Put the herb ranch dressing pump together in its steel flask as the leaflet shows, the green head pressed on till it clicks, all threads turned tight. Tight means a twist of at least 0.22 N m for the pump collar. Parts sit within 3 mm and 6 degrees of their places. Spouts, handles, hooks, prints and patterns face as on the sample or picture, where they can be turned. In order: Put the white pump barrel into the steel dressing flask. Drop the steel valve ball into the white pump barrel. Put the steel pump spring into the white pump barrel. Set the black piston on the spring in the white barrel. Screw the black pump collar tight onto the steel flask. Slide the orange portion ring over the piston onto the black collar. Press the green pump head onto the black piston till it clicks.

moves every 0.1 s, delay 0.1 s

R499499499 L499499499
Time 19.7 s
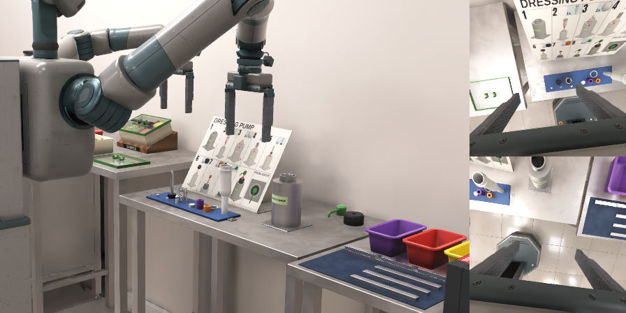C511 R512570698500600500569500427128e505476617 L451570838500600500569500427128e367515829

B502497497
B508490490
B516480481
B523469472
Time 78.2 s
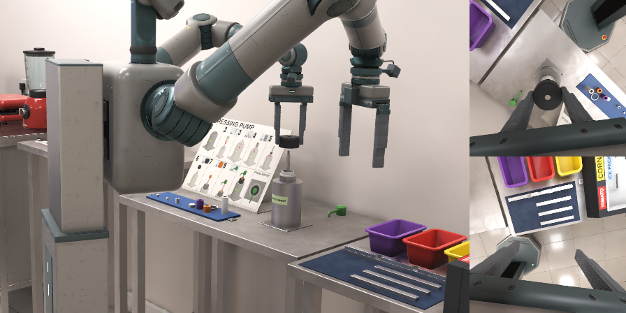C511 R575570627500600500539500408128e541476553 L545584754500600500400500493060e474500800

L499527500
L499530500
L499529500
L499526500
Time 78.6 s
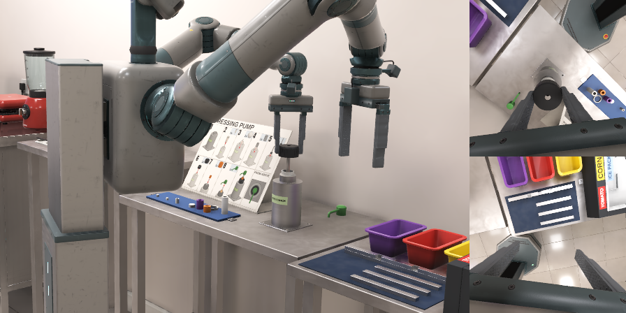C511 R575570627500600500539500408128e541476553 L545592754500600500400500493060e476504800

L499524500
L499524500
L499524499
L498522499
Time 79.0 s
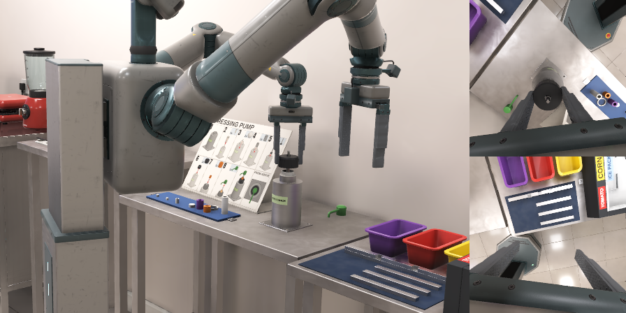C511 R575570627500600500539500408128e541476553 L545600754500600500400500493060e478508801

L498519500
L499515500
L499511500
L499507500
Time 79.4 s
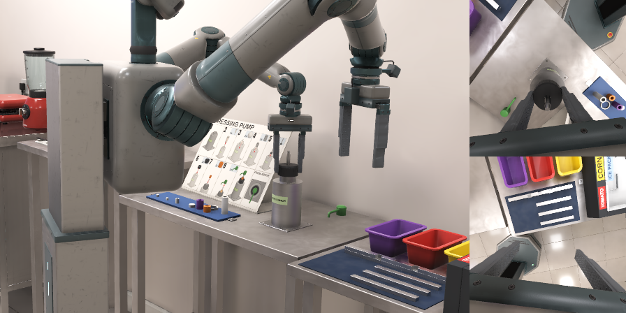C511 R575570627500600500539500408128e541476553 L545606754500600500400500493060e479511802

hold
hold
hold
L499501500500517500500
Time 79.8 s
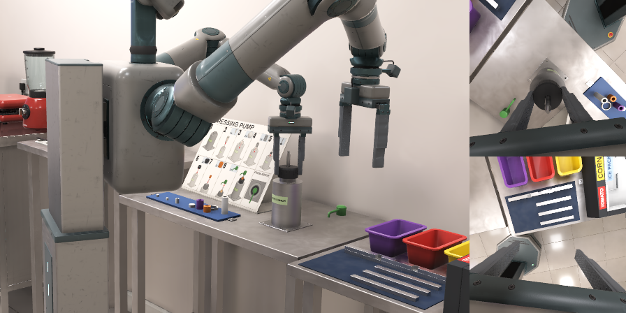C511 R575570627500600500539500408128e541476553 L545606753500600500400500493060e480511802

L499501500500535500500e502504500
L499501500500555500500
L499501500501567500500
L499502500501574500500
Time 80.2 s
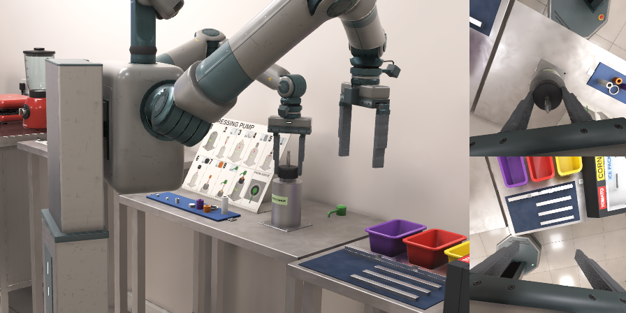C511 R575570627500600500539500408128e541476553 L545606753500600500407500537060e480513802

L499502500500577500500e501511503
L499502500500578500500
L499502500500578499500
L499502500500579499500e501512503
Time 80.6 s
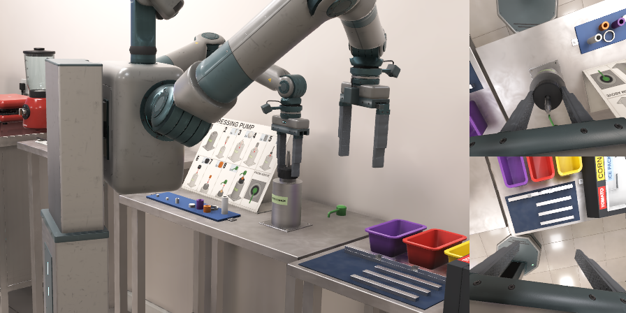C511 R575570627500600500539500408128e541476553 L545606753500600500463500593060e479516803

L499502500500579499500
L499502500500579499500
L499502500500579499500e501510502
L499502500500579499500
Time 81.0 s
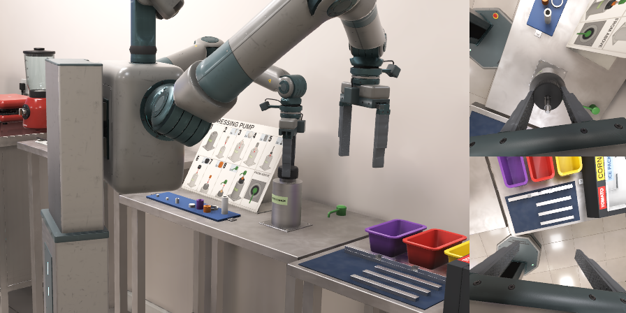C511 R575570627500600500539500408128e541476553 L545607753500600500544500590060e479519804

L499502500500579499500
L499502500500578499500e500509502
L499502500500578499500
L499502500500579499500
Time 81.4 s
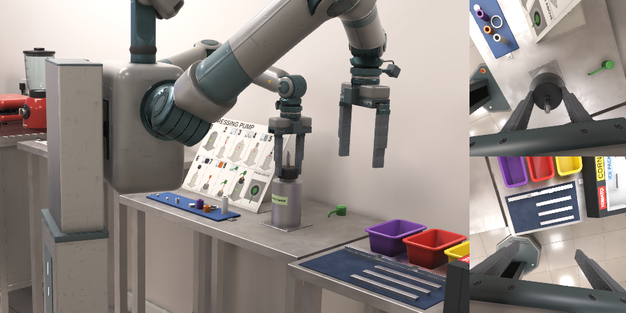C511 R575570627500600500539500408128e541476553 L545607753500600500596500529060e479521805

L499502500500579499500e500509502
L499502500500579500500
L499502500500579500500
L499502500500579500500e501508501
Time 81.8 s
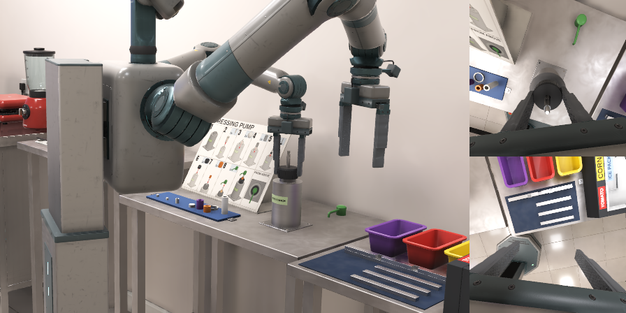C511 R575570627500600500539500408128e541476553 L545607753500600500586500449060e479523805

L499502500500578500500
L499501500500573500500
L499501500500564500500e502506500
L499501500500545500500
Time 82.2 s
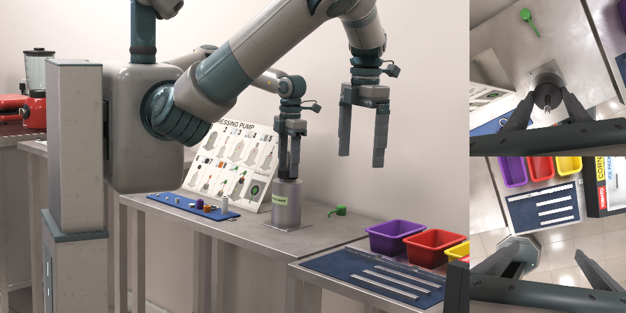C511 R575570627500600500539500408128e541476553 L545607753500600500525500403060e479525806

L499501500500527500500
hold
hold
hold
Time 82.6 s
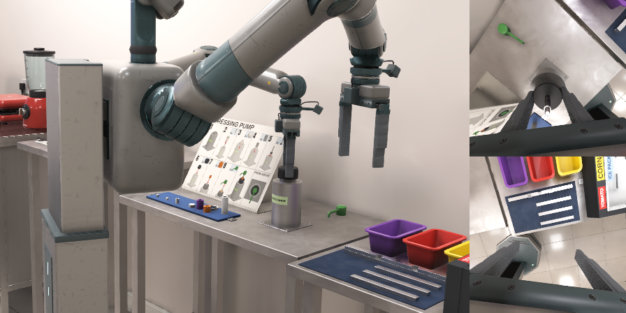C511 R575570627500600500539500408128e541476553 L545607753500600500502500400060e479525806

hold
L499501500500500500514
hold
hold
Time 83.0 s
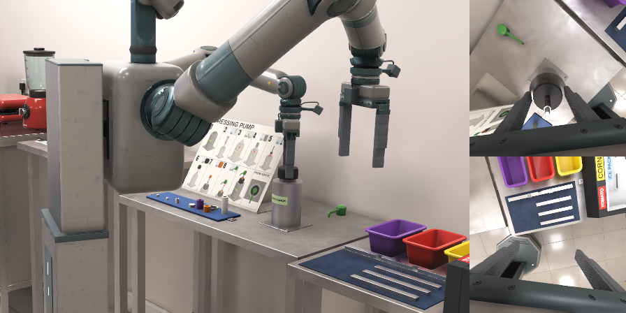C511 R575570627500600500539500408128e541476553 L545607753500600500502500400074e479526806

hold
L498499499500497500500
L499499500500483500500
L499499500500465500500
L499499500500447500500e501497499
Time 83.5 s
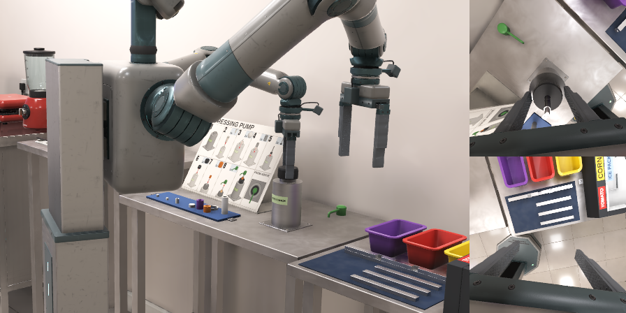C511 R575570627500600500539500408128e541476553 L545607753500600500510500401074e479526806

L499499500500434499500
L499499500500427499500e501493498
L499499500500424500500
L499499500499423500500
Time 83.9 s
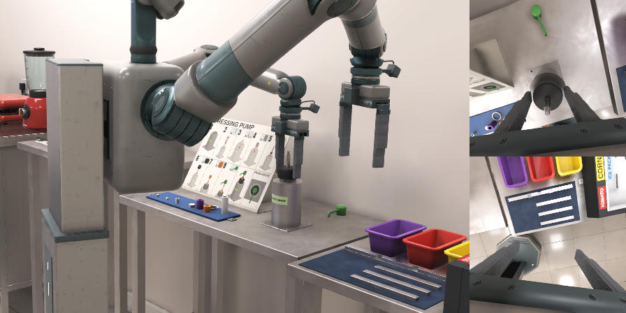C511 R575570627500600500539500408128e541476553 L545607753500600500570500429074e479524805

L499499499499422500500e501493498
L499499499500422500500
L499499500500422500500
L499499500500422500500
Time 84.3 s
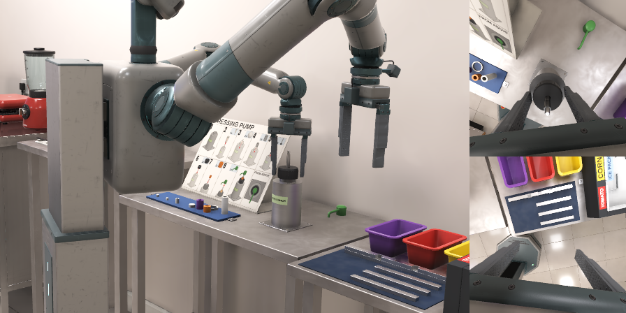C511 R575570627500600500539500408128e541476553 L545607753500600500600500503074e479522805

L499499500500422500500e501493498
L499499500500422500500
L499499500500422500500
L499499499500422500500e502492497
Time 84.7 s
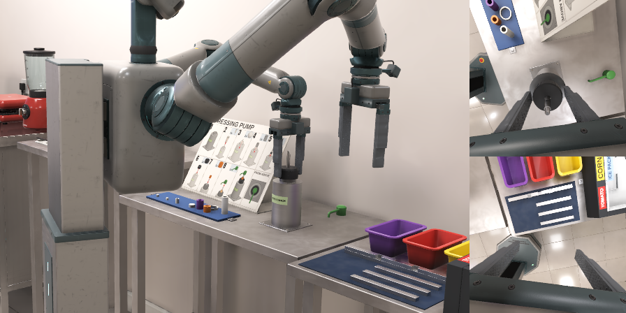C511 R575570627500600500539500408128e541476553 L545607753500600500565500576074e479520804

L498499500500422500500
L499499500500422499500
L499499500500422499500e502491496
L499499500500422500500
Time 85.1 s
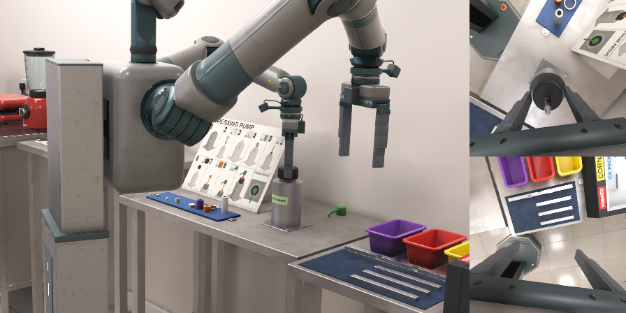C511 R575570627500600500539500408128e541476553 L545607753500600500488500599074e479517804

L499498500500422500500
L499499500500422500500e503490495
L499499500500423500500
L498499500500428500500
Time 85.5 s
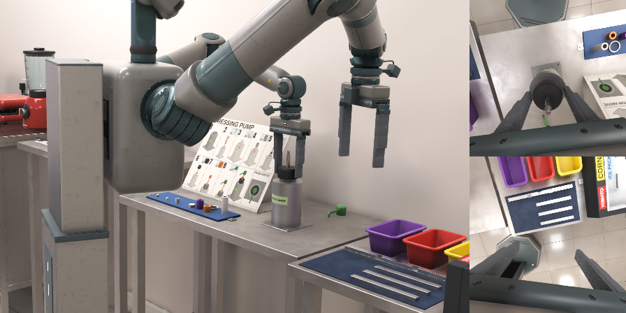C511 R575570627500600500539500408128e541476553 L545607753500600500419500558074e480514802

L499499499500436500500
L499499499500455500500
L499499500500474500500
Le502497498
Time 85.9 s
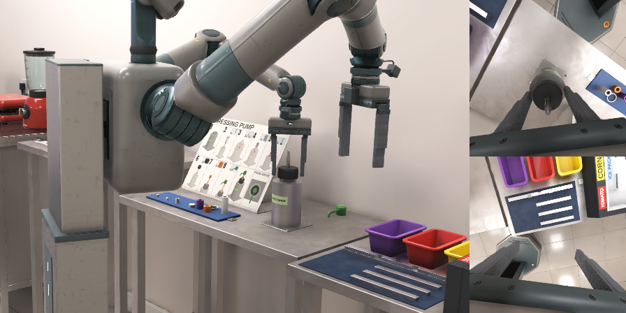C511 R575570627500600500539500408128e541476553 L545607753500600500400500499074e480512802

hold
hold
hold
L499499499500500500460
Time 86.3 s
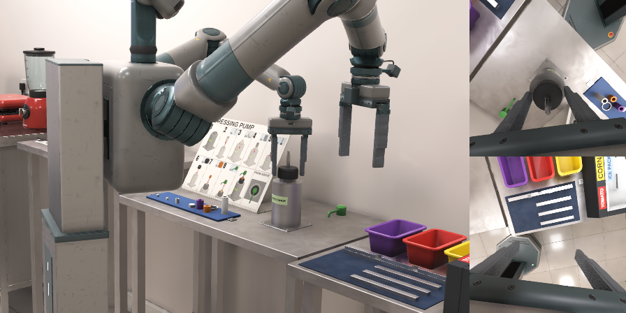C511 R575570627500600500539500408128e541476553 L545607753500600500400500493074e480511801

L499499500500500500460
L499499500500500500460
L499499500500500500490
L499499500500503500490
L499500500500517500490
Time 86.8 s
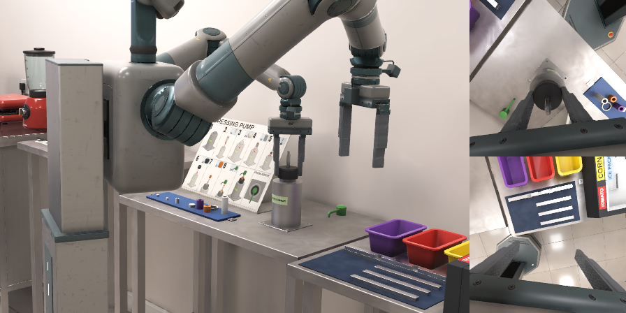C511 R575570627500600500539500408128e541476553 L545607753500600500400500493060e480511801

L499500500500535500500
L499500500500554500500
L499500500500566500500e501509502
L499500500500573500500
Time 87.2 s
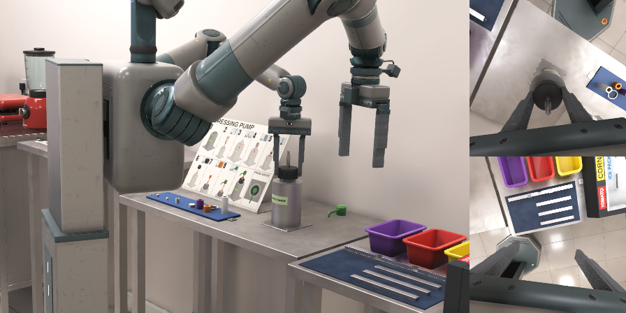C511 R575570627500600500539500408128e541476553 L545607753500600500404500529060e480514802

L499500500500576500500
L499500500500577500500
L499500500500578500500e500509503
L499500500500578500500
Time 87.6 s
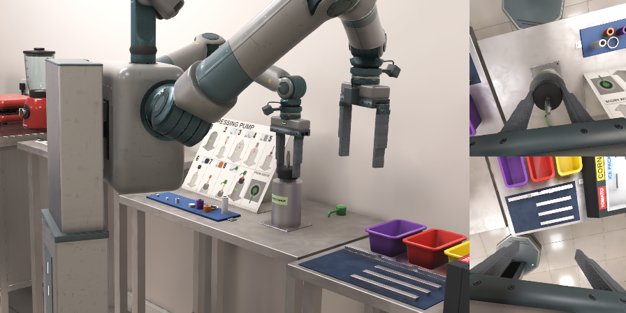C511 R575570627500600500539500408128e541476553 L545607753500600500454500589060e479517803

L499500500500578500500
L499500500500578500500
L499500500500578500500e501509502
L499500500500578500500
